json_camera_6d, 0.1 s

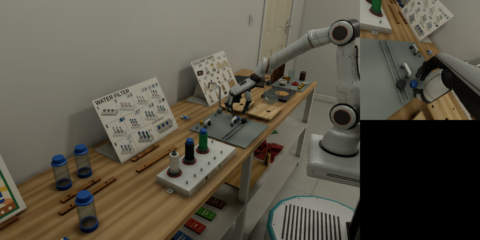R 330 -46 1629, 1 89 45, -100 1 0, 38, tips 21 37 176, 34 96 178, 9 96 178, -14 57 94, -30 56 84. Base. Camera 1517, 0 -90 -44
{"arm": {"position": [0.330, -0.046, 1.629], "rotation": [0.005, 0.449, -0.894, -1.000, 0.007, -0.002], "gripper": 0.038, "thumb": [0.021, 0.037, 0.176], "index": [0.034, 0.096, 0.178], "middle": [0.009, 0.096, 0.178], "ring": [-0.014, 0.057, 0.094], "little": [-0.030, 0.056, 0.084]}, "base": [0.000, 0.000, 0.000]}

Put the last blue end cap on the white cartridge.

{"arm": {"position": [0.328, -0.039, 1.631], "rotation": [0.005, 0.449, -0.894, -1.000, 0.007, -0.002], "gripper": 0.038, "thumb": [0.021, 0.037, 0.176], "index": [0.034, 0.096, 0.178], "middle": [0.009, 0.096, 0.177], "ring": [-0.014, 0.057, 0.094], "little": [-0.030, 0.056, 0.084]}, "base": [0.000, 0.000, 0.000]}
